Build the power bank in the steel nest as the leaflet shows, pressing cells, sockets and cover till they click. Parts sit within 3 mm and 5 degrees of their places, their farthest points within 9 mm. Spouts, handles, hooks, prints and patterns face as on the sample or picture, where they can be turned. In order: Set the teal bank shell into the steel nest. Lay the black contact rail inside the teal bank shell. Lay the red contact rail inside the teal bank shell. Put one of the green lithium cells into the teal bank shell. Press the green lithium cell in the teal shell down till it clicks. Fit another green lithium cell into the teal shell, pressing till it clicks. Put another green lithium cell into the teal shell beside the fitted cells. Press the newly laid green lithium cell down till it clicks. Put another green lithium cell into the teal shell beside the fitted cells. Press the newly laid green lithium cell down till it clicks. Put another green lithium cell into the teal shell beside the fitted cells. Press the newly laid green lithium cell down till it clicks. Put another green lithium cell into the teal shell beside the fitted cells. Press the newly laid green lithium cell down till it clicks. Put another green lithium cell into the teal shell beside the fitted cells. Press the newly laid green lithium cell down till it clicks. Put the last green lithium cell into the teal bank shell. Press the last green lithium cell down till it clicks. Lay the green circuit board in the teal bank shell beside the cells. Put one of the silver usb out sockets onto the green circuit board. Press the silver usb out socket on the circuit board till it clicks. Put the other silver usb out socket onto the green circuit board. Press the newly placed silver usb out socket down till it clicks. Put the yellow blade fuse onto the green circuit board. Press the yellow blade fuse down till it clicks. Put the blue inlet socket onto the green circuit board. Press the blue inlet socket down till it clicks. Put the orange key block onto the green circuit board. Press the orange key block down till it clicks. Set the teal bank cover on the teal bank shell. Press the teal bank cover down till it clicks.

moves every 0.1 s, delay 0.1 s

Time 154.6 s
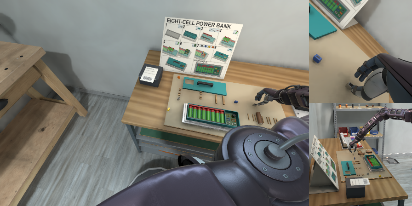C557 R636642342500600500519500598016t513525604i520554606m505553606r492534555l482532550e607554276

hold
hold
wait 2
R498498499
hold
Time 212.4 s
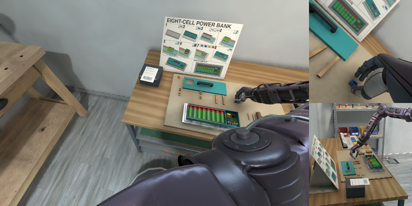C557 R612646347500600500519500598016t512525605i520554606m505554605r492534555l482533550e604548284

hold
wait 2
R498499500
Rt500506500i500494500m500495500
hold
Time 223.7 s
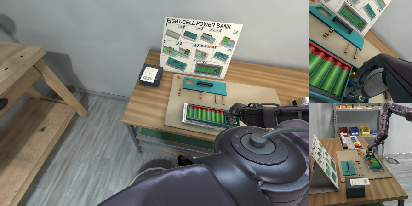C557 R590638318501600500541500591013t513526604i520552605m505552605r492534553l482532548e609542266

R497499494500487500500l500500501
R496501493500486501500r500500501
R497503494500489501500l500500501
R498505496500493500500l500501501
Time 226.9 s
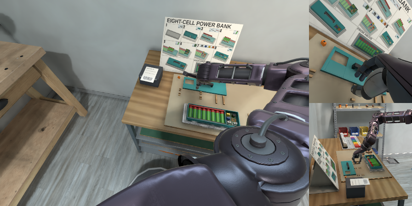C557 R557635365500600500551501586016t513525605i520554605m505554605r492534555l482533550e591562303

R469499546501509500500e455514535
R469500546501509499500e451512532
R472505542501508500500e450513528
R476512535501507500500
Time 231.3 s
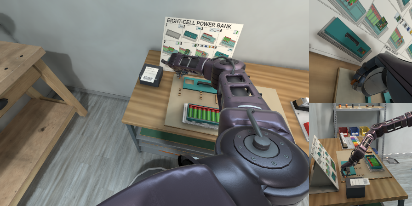C557 R539647393501600500566499575003t513531604i520547606m505548605r492533551l482533546e558576322

R510465484500497499500
R520470472501495498500i499495498r500501498l500501498
R528482461501493498500
R533494454501492497500e550482471
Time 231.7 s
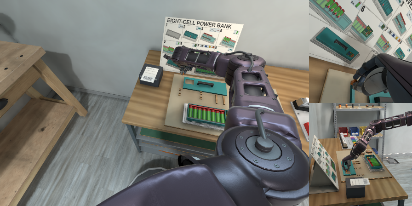C557 R543635388502600501563498578004t513531605i520547606m505548605r492534549l482534544e569570319

R534498453501491497500
R533500453501491497500t501511496r500501499
R534501452501491497500
R534500452501491497500
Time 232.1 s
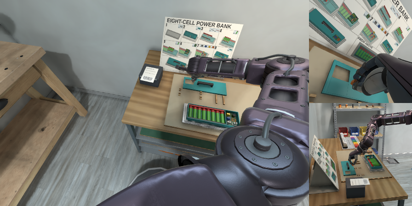C557 R556634371505600504553494584004t513531605i520547606m505548605r492534548l482535543e587563307

R534500452501491497500
R533500453501491497500
R533500454501491497500
R533500454502492497500
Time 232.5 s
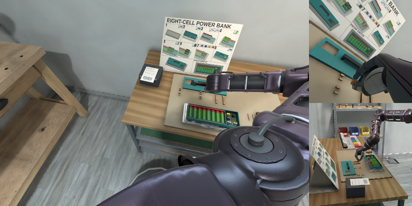C557 R570634352509599507542490590003t513531605i520547606m505548605r492535547l482535543e600555292

R533500454502492497500e516475461
R533500454502491498500
R533500454502491498500
R532500456502492498500
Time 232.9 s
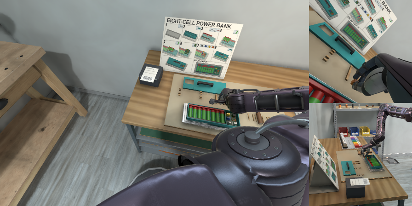C557 R583634334512599511531486594003t513531605i520547606m505548605r492535547l482535543e607545277

R530501459502492497500
R522505469501494498500
R512511483
R504511494500499500500
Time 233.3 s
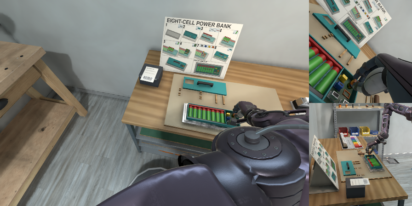C557 R595635319513598515520482596003t513531605i520547606m505548605r492535547l482535543e609538265

hold
hold
hold
hold
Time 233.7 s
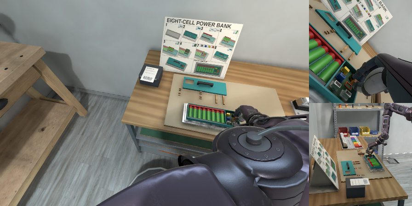C557 R597638317513598515519482597003t513531605i520547606m505548605r492535547l482535543e609540264

hold
R499500501
R498500502i498494497r499501499
R498500502
hold
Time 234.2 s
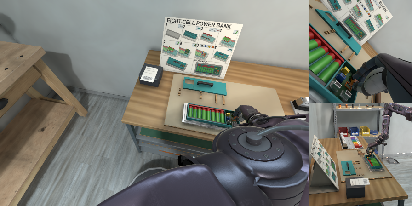C557 R596638317513598515519482597003t513531605i520547605m505548605r492536547l482535543e609540265

hold
R498500500
R498502500501500498500
R498504500501500497500
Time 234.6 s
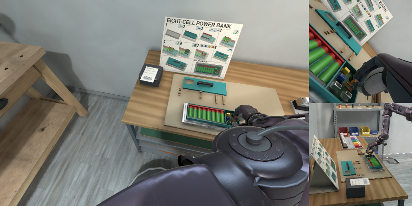C557 R596638317514598516519482596003t513531605i520548605m505548605r491536547l482535543e609540265

R498505500501500496500
R498505500
R498504500500500498500
R499503500
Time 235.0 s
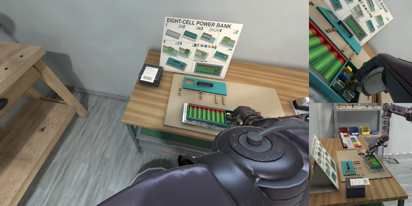C557 R596640317517597517518480596003t513531605i520548605m505548605r491536547l482535543e609542267

R499502499
hold
R498501500
R497500500
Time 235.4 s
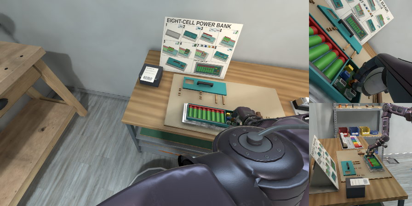C557 R596641317518597517518480596003t513531605i520548605m505548605r491536547l482535543e609543268

R497500499
hold
R499500500497500503500
R500500502493500506500
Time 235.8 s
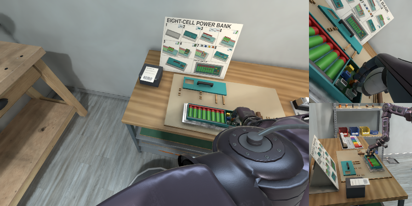C557 R596641317517597516518481596003t512531605i520547605m505548605r491536547l482535543e609543269

R501500502492500506500
R501500503493500506500
R501500503494500506500
R500500502494500505500t500511497i499495499m500494497
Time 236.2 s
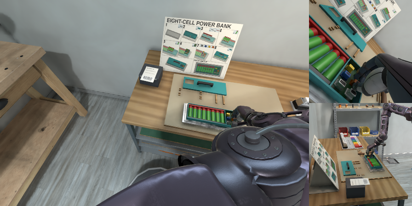C557 R596641317509599506520492598003t512531605i520547605m505548605r491536547l482535543e608540268

R500500501496500503500
hold
hold
hold
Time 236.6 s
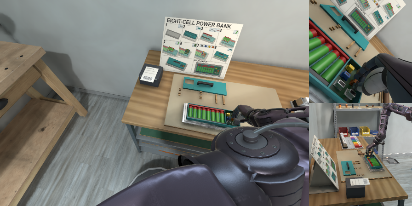C557 R596641318505600502520497598003t512531605i519548606m505548605r491536547l482535543e608539268

Rt500506498i500497499m500497498
Rt500500499i500501500m500499500
Rt500498500i500502500m500502500
Rt500496500i500504500m500504500
Ri500504500m500504500
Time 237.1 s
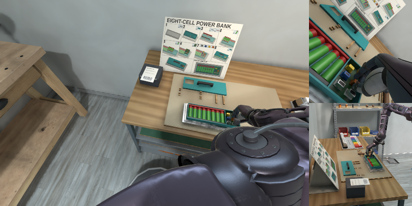C557 R596641318505600502520497598006t512530605i520549606m505548605r491536547l482535543e608539268

hold
Rm500503501
Rt500496501i500504501m500504501
R499499501
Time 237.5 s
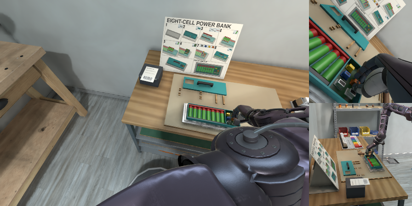C557 R596641318505600502520497598008t512529604i519550605m505550605r491536547l482535543e608539268

R499498501t500495501i500505501m500505501
R499497501t500495501
R500497501t500494501i500505501
R500497500i500505501m500505502
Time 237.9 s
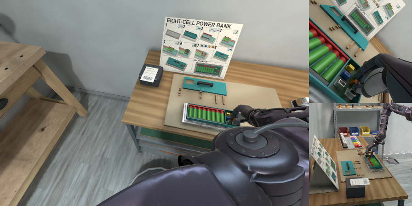C557 R596641318505600502520497598009t512529605i519551605m505551604r491536547l482535543e608539268

R501498500t500495500i500505501m500502501
R501499500m500499500
R501499500
R499497500m500497499
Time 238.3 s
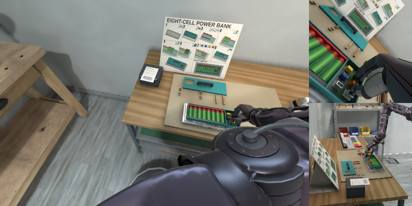C557 R597640318505600502520497598017t512525605i519554606m505555606r491536547l482535543e608538267

R498494500t500499501i500501501
R497493500t500501500i500497500m500498500r500499501l500500501
Rt500504500i500495499l500500502
Ri501496499r500499505l500498504
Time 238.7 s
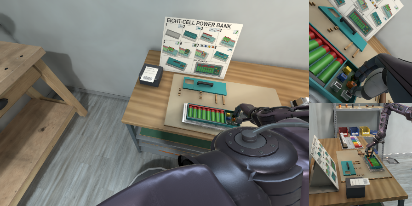C557 R597638318505600502520497598018t512523605i519556607m505552605r491536547l482535543e608536266

Rr500499504l500499503
Rl501498504
R499500499t500497500i500503500m500504500r500499503l501499503
R498499495499500502500
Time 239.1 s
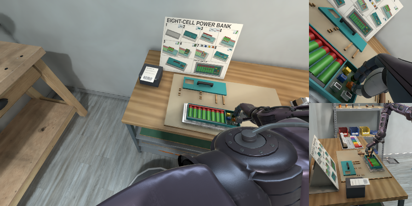C557 R597638318505600502520497598013t512526605i520552606m505551605r491534551l481533547e608536266

R498500492499500503500r500499502
R497502491499501503500r500500502l500500501
R497505492499501503500
R498507495
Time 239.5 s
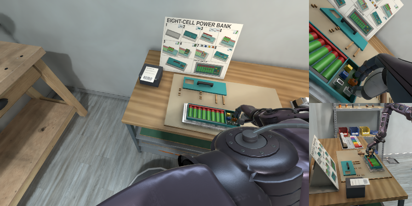C557 R596638315502600501520499598019t512523605i520555606m505555605r491533554l482533550e608536264

R500510498
R500512499
R500514499i500501500m501501500
R501515499m501502501
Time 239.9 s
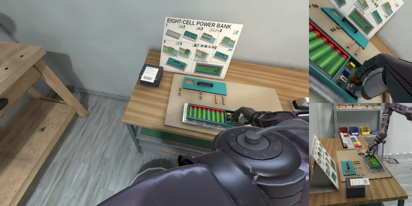C557 R597640315500600502521498598018t512523605i520554605m505554605r491533555l482533550e609538264

R502515498t501500499i500503501
R502515498
Ri500504502m500504502
Ri500504503m500504503
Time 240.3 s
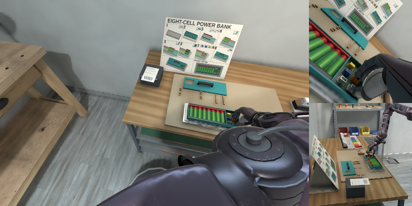C557 R597640315501600503521497598018t512522604i520553603m505553603r491533555l482533550e610539265

Ri500505503m500505503
Rm501505504
R502511498t501502500i500506503m501506504
R502504498
R501498499t500501500i500506503m500506503
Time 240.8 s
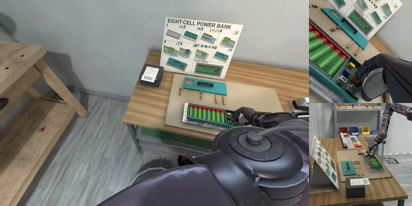C557 R597640315500600503521497598018t513523604i520554605m505554604r491533555l482533550e610539264

R501493500
R500491500
Rt500499500i500498498m500499499
Ri500496498m500497498
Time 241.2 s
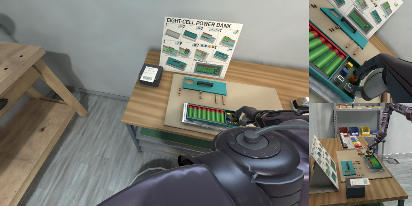C557 R597638314500600500521500598023t513524604i520560607m505559607r491533555l482533550e608535262

Rm500497498
R499500501m500498499
R499499501i500499500
R499494500m500499500
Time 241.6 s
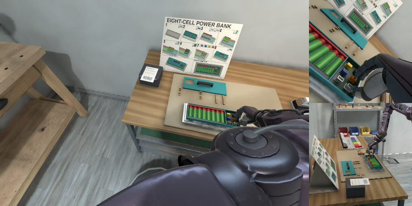C557 R597637314500600500521500598020t513523604i520556606m505556605r491533555l482533550e608535262

R499488500
R499486500
R499487501
hold
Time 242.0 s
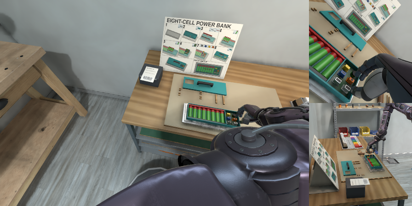C557 R597633314500600500521500598019t513523604i520555606m505555605r491533555l482533550e607531261

R499497500
hold
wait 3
Re501501502
R499501500e502501503
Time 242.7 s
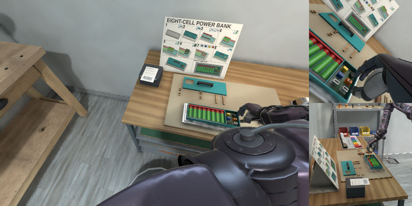C557 R597632314500600500521500598019t513523604i520555606m505555605r491533555l482533550e607530261

Re503501505
Re503500506
Re503499507
Re503499508
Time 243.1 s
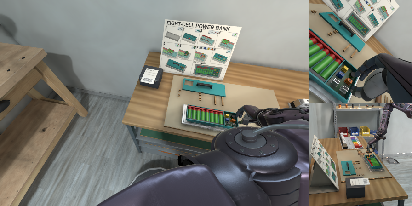C557 R597636314500600500521500598019t513523604i520555606m505555605r491533555l482533550e608534262

Re503498509
Re502498510
Re501497511
Re500496512
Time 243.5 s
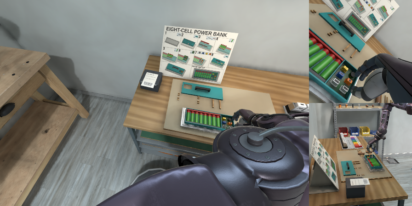C557 R597645314500600500521500598019t513523604i520555606m505555605r491533555l482533550e609542265

Re499496513
Re498497513
Re499496511
R498499500e498497510
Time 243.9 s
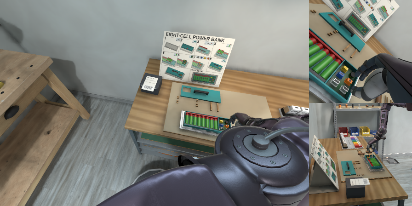C557 R597652314500600500521500598019t513523604i520555606m505555605r491533555l482533550e609547270

Re499496508
R498499500
hold
hold
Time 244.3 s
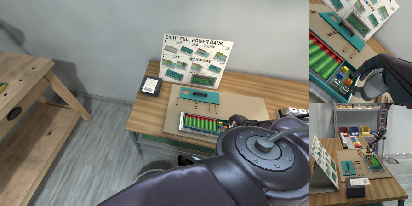C557 R597657314500600500521500598019t513523604i520555606m505555605r491533555l482533550e608551273

hold
R495499507t500497500i500503500m500503500e496500510
R489500515e494501518
R481501527
R476502536
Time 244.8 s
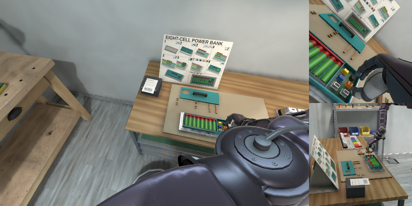C557 R595657316500600500521500598023t513521604i520557606m505557605r491533555l482533550e607551276

R473502543
R473502547
R476501549500501500500
R478501551
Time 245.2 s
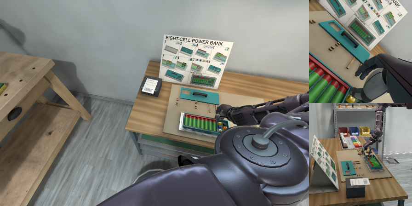C557 R586658332500600500521500598025t513520604i520558606m505558605r491533555l482533550e603555286

R482501552
R485501553
R488501553
R490501553
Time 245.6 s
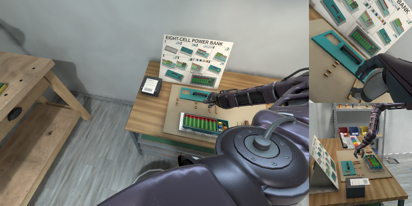C557 R578659352500600500522500598025t513520604i520558606m505558605r491533555l482533550e596561297

R492501551
R493502545
R495506530
R497509516
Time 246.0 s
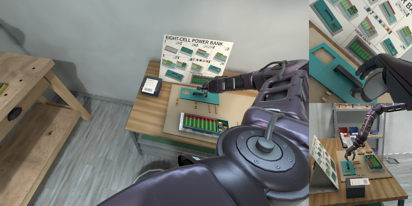C557 R575660372500600499522501598025t513520604i520558606m505558605r491533555l482533550e586566308

R499508504
hold
hold
hold
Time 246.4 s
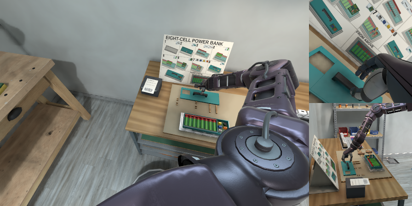C557 R575663377500600500522500598025t513520604i520558606m505558605r491533555l482533550e582569311

hold
hold
R500499499
R500499498
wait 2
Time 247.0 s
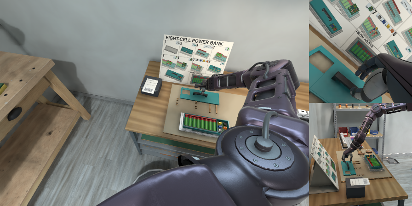C557 R575663376500600500522500598025t513520604i520558606m505558605r491533555l482533550e582569311

hold
R500506499
R500513499
R499516499
R499513499
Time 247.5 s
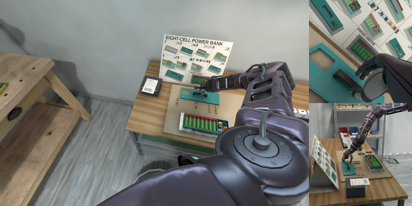C557 R575667376500600500522500598025t513520604i520558606m505558605r491533555l482533550e581571311

R499507499
R499503499
hold
hold
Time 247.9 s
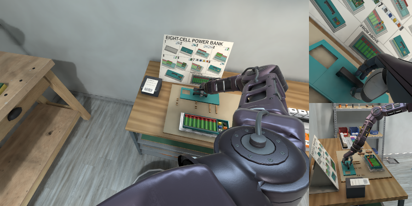C557 R575670376500600500522500598025t513520604i520558606m505558605r491533555l482533550e579574312

hold
Rt500504501i500494500m500495500
hold
Rt500505500i500494500m500495500
Rt500506500i500494500m500495500
Rt500506500i500494500m500495500
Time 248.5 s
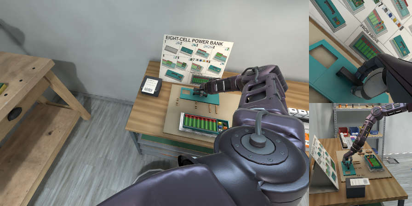C557 R575670376500600500522500598016t513524605i520553606m505554605r491533555l482533550e579574312

Rt500505500i500497500m500495500
Rt500503499i499497499m500499499
Rt500508497i499494498m500497498r500501499l501500499
Rt501513495i498492497m499494497r500500498l501500498
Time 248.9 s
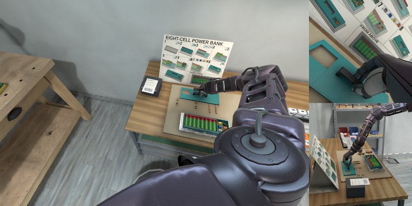C557 R575670376500600500522500598011t513527605i520550606m506551606r491533555l482533550e579574312

Rt501515495i499492497r500500497
Ri498491497m499494497l501500498
Rr500500498l501500498
Rt502515495r500500498
Ri499492497m500494498r500500498l500500498
